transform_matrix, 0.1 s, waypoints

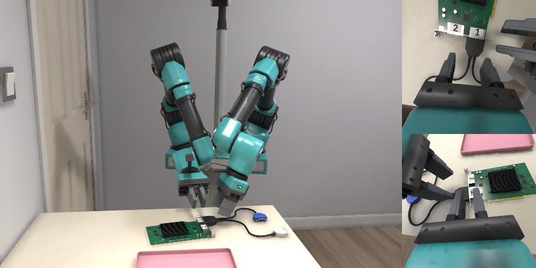R 712 -8 58, 84 36 -40, 40 -92 1, 19. L 737 64 54, 15 -37 -92, -92 -38 0, 52. Camera 1699 111 486, -97 -11 -21, -12 99 2
right matrix: 0.364 0.398 0.842 0.712 0.163 -0.918 0.363 -0.008 0.917 0.006 -0.398 0.058; gripper: 0.019
left matrix: 0.350 -0.924 0.154 0.737 -0.847 -0.382 -0.370 0.064 0.401 0.000 -0.916 0.054; gripper: 0.052

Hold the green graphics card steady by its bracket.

right matrix: 0.364 0.397 0.842 0.712 0.163 -0.918 0.363 -0.008 0.917 0.005 -0.399 0.058
left matrix: 0.346 -0.925 0.154 0.737 -0.848 -0.379 -0.370 0.065 0.401 -0.002 -0.916 0.054
